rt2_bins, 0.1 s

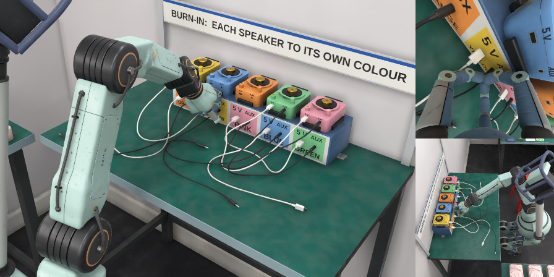R 604 87 48, 64 -2 -77, 35 -88 31, 0, tips 0 -9 133, 5 3 131, -8 5 134. Base. Camera -481 -704 828, 67 50 -54, 60 -80 1

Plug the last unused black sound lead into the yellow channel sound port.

0 128 128 128 128 128 128 255 128 127 129 129 129 129 127 129 129 128 128 128
